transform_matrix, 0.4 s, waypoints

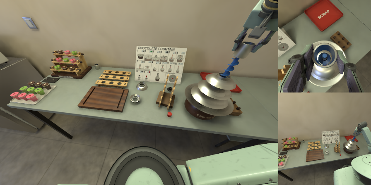R 669 -361 423, 43 -38 -82, -65 -76 0, 43. Base. Camera 237 9 550, 70 9 -71, 12 -99 0
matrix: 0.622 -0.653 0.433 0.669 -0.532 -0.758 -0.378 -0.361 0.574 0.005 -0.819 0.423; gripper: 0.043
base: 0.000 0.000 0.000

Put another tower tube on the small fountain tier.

matrix: 0.623 -0.652 0.432 0.669 -0.533 -0.758 -0.376 -0.360 0.572 0.004 -0.820 0.378; gripper: 0.035
